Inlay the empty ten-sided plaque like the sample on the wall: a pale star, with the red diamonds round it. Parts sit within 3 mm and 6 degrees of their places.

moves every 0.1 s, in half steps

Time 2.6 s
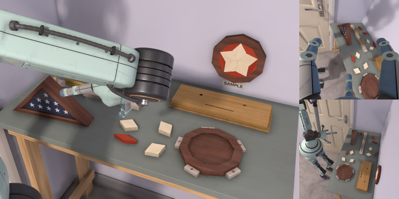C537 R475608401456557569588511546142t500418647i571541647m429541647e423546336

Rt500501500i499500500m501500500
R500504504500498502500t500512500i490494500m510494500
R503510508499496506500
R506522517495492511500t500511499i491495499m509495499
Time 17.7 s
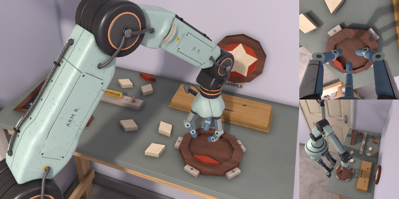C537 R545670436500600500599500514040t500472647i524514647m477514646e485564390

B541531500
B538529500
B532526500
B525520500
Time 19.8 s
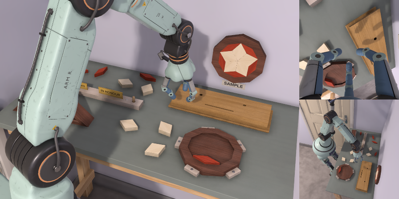C537 R529660472517597517597480514043t500470647i525515647m475515647e468553408

R423490549526492485500
R416492556523490489500
R412492561516488496500
R409494563506486503500
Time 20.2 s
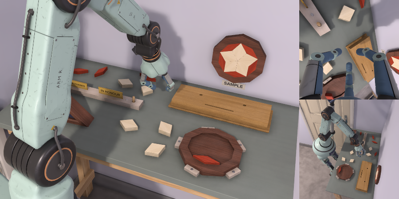C537 R511658484524591534594469517043t500470647i525515647m475515647e460549404

R411496565503486506500
R411498565503488508500
R409500563503488508500
R409500563503486506500
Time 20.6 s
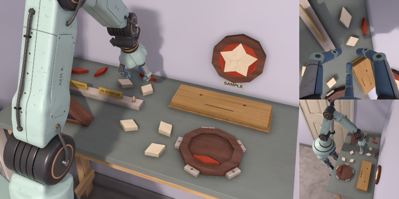C537 R491658498517591538593473525043t500470647i525515647m475515647e458550408

R409500563503486506500
R411502563503488506500
R409504563505488505500
R409506563503486506500
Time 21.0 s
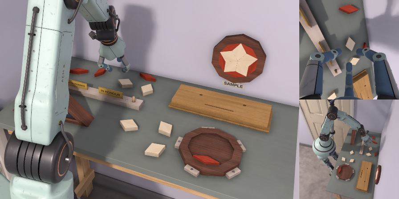C537 R471658512510591541591475533043t500470647i525515647m475515647e456553416

R411508563503486506500
R411510563500488504500
R413512563491488505500
R416514560481490506500
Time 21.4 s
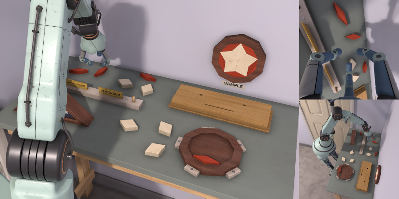C537 R451660526503592539588479542043t500470647i525515647m475515647e451558427

R426518555470492505500
R435520550466494502500
R439524547464494502500
R441532545466496502500
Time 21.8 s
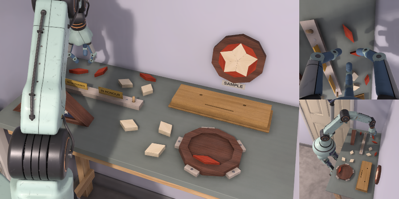C537 R436664537500599515586492550043t500470647i525515647m475515647e445573447

R448544538474498499500
R457554529482498498500
R476546517
R493534507498500500500
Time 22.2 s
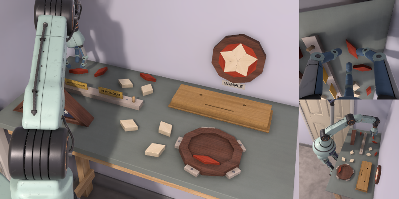C537 R427675543501600500585499552043t500470647i525515647m475515647e438590460

R500516502
hold
hold
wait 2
R502506500
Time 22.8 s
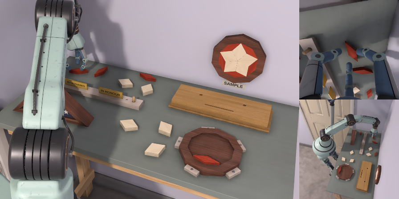C537 R427677543500600500586500552043t500470647i525515647m475515647e438591460

R504512502
R506518503
R507524505
R504522504
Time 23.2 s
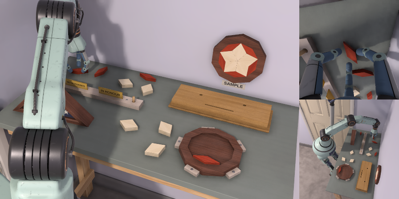C537 R428681544500600500586500552043t500470647i525515647m475515647e439593462

R502514502
R502508500
hold
R500500500
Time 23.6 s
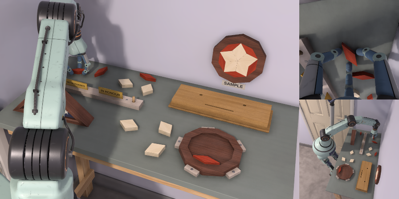C537 R428683544500600500586500552043t500470647i525515647m475515647e439594462

hold
Rt500506500i495497500m505497500
hold
Rt500506500
Rt500501499i499499499
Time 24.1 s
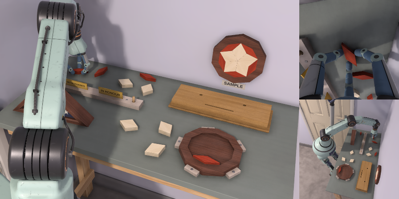C537 R428683544500600500586500552032t500476647i521512647m479512647e439594462

Rt500505498i494497498m506497498
Rt500502500i498498500m503499500
Rt500503499i496498499m504498498
Rt500505498i493496497m506497497
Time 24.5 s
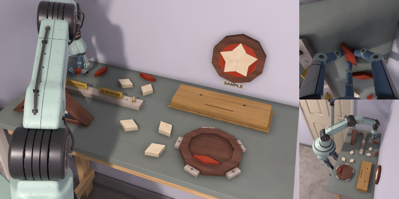C537 R428683544500600500586500552029t500478646i520512647m481511646e439594462

Rt500505498
Ri492495497
Rt500504499
Rm505499499
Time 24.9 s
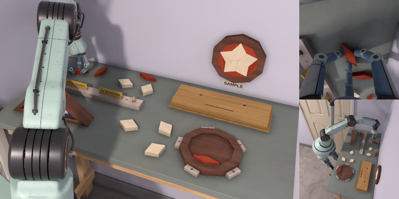C537 R428683544500600500586500552027t500479646i519511646m482510645e439594462

hold
R500498500
R500488500
R502476498500498500500
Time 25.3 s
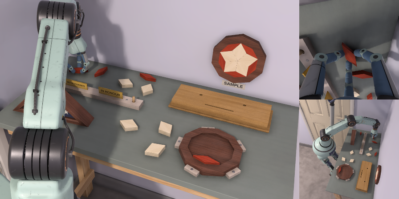C537 R428681544500600500585500552027t500479646i519511647m482510646e439594462

R513458486504498502500
R525444475510498501500
R542444463520498500500
R551454452528498501500m506500498
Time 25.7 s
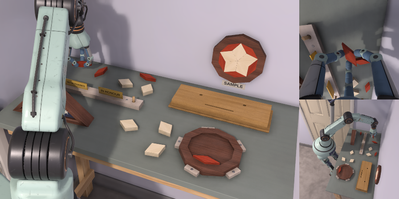C537 R435670538500599512585494553027t500479646i520511647m482510646e443580453

R552468448532496500500
R552476448536494496500
R556480443534494494500
R561482437527492491500
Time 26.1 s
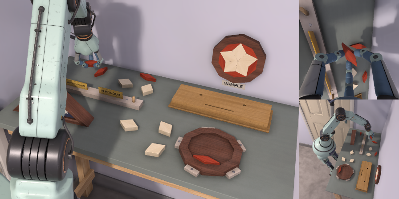C537 R447665527501593537582478553027t500479646i520511647m482510646e450562433

R571484431517490488500
R574486429507488487500
R576490429500486486500
R576492429496486484500
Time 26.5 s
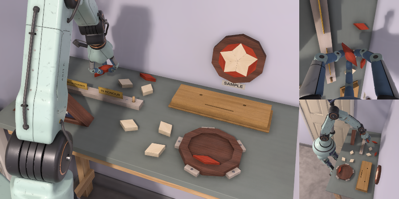C537 R464662511506590542573467560027t500479646i520511647m482510646e454553417

R578492428494486485500
R578494428492486485500
R576496429492486483500i492495496m505500499
R578496428492486483500
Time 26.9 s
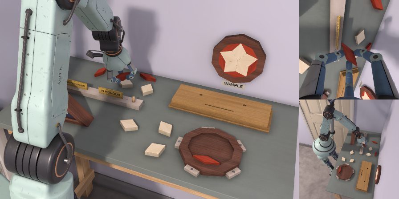C537 R481660495513591539562462569027t500479646i520511647m482510646e456549406

R578496428492486483500
R578498428492486483500
R578500428490486485500
R578500428488486485500
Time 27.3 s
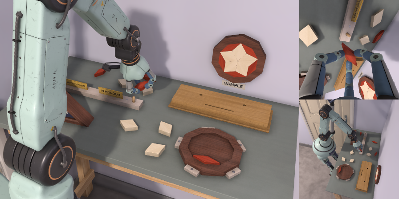C537 R498660479519591536549460577027t500479646i520511646m482510646e455547399

R580500428488488483500
R580502428488488483500
R578502428488486485500
R580504428488486485500
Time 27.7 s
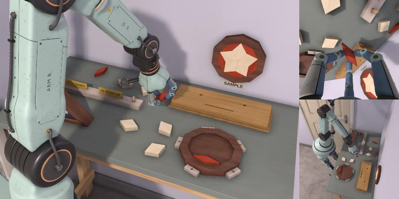C537 R515660463525592531536461585027t500479646i520511646m482510646e455546395

R580504428486486485500
R580506426484486486500
R578506428484488488500
R578508428485488490500
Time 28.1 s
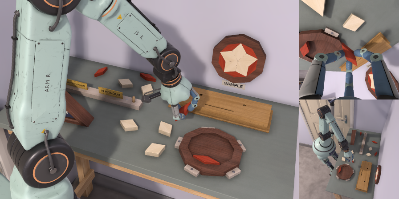C537 R532661447531592525523467592027t500479646i520511646m482510646e457547395

R578510430482488498500
R577510433477490509500
R570510442476492519500
R564512448477494525500
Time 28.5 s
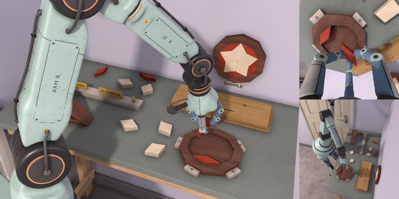C537 R547663433521597512517484597027t500479646i520511646m482510646e468550399

R564516448479496529500
R562522446481496528500
R557530451486496522500
R547536458494498515500
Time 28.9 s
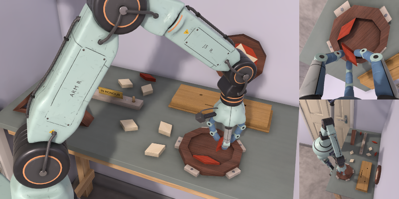C537 R559669421502600501516499599027t500479646i520511646m482511646e486558402

R529534474497500506500
R511528489
R502514498
R500504500
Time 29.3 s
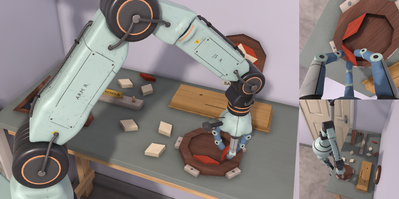C537 R562674419500600500516500599027t500479646i520511646m482510646e492562402

hold
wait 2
R498508502500502500500
R496516502
R498518502
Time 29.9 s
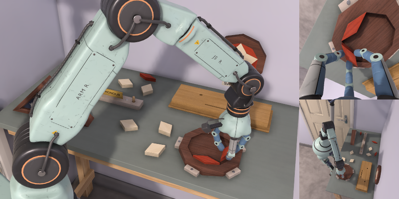C537 R562675419500600500517500599027t500479646i520511646m482511646e493563403

R500514500
R500510500
R500506500
R502502498
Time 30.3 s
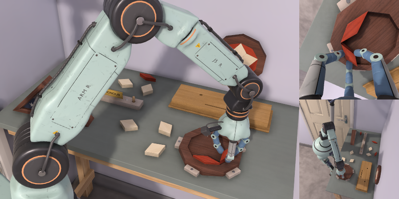C537 R562678419500600500517500599027t500479646i520511646m482511646e494564403

R504500496
R504500496
hold
hold
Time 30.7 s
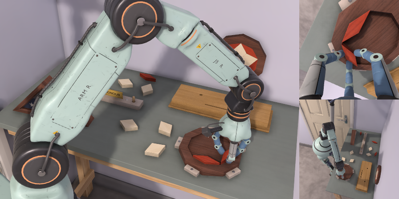C537 R562678419500600500517500599027t500479646i520511646m482511646e494564403

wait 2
Rt500501499i495498498m502500499
Rt500501500i499500500m501500500
Rt500498500i502501500m498501500
Rt500496500i504502500m496502500
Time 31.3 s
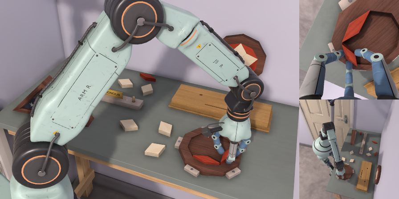C537 R562678419500600500517500599030t500478646i521513647m481511646e494564403

Rt500495500m496503500
Rm496502500
Rm497502500
Rt500498500
R502500500
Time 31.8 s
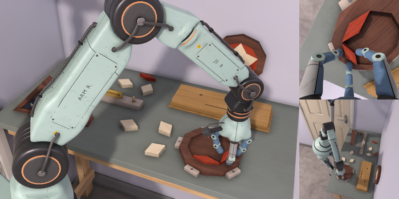C537 R562678419500600500517500599039t500473646i524514647m476514646e494564403

R506500497
R505500495
hold
Rt500500501
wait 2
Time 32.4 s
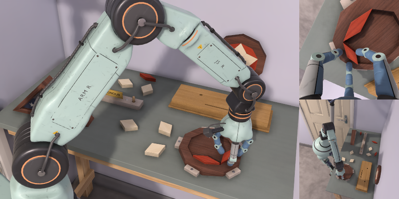C537 R563678418500600500517500599040t500472647i524514647m476514646e495564403

hold
R500488500t500498500i502501500m498501500
R498474502
R486458516502502498500
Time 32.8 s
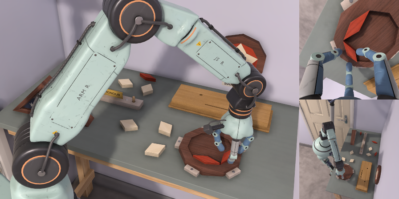C537 R563674418500600500517500599043t500471647i525515647m475515646e494563402

R470450534503500494500
R453458550506500483500
R443470561511500475500
R441480561517500472500
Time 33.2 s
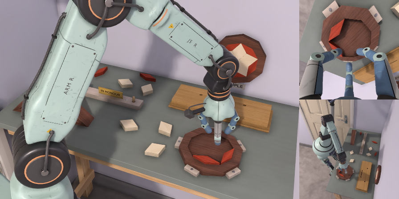C537 R552666430515599506517491598044t500471647i526515647m474515646e479555402

R444484557521498471500
R441488561521498473500
R434490570520498480500
R430492577517498490500
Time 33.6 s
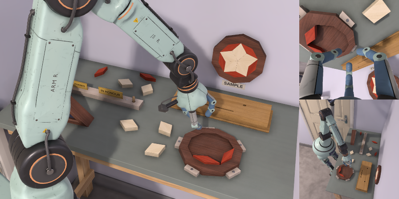C537 R539663445532592521512474596044t500471647i526515647m474515646e464549399

R431492581514496498500
R429494583511494505500
R429494583509494509500
R427496583507496509500
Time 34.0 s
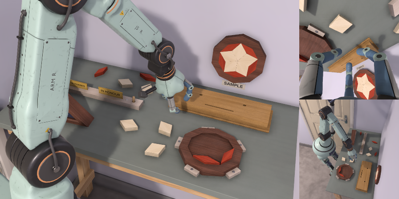C537 R524662463529591529510467594044t500471647i526515647m474515646e459548399

R427498583507496509500
R427500583507494509500
R427500585507494509500
R429500583507496509500
